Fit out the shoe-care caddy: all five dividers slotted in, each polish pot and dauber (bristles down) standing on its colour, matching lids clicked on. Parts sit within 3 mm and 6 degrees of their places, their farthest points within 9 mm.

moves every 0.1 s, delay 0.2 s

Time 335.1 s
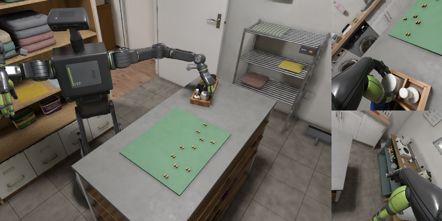C539 R353634424500600501534501406096t515488623i521606624m504606625r487607622l472604602e280623462 L567708556501600500445500584043t515484624i525427625m506426625r490458556l478458551e488660611

L499497499
L499496499
L499496498
L499498498
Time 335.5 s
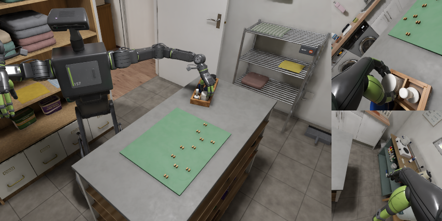C539 R353634424500600501534501406096t515488623i521606624m504606625r487607622l472604602e280623462 L567708555501600500445500584043t515485624i525427625m506426625r490458556l478458551e488660611

L499500498
L499501499
hold
hold
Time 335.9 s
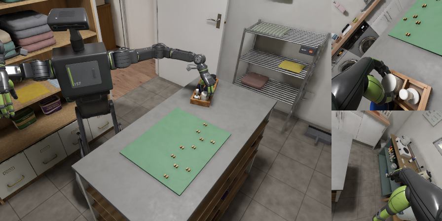C539 R353634424500600501534501406096t515488623i521606624m504606625r487607622l472604602e280623462 L567709555501600500445500584043t515485624i525427625m506426625r490458556l478458551e489660611

Lt501484498i498508499m500508498r500499500
Lt500494500i499503500m500503500
Lt500501500i500499500m500499500r500501500
Lt500503500i501497500m500497500r500501500
Lt500504500i501495500m500495500
Lt500508500i500489500m500489500r500501504l500502503
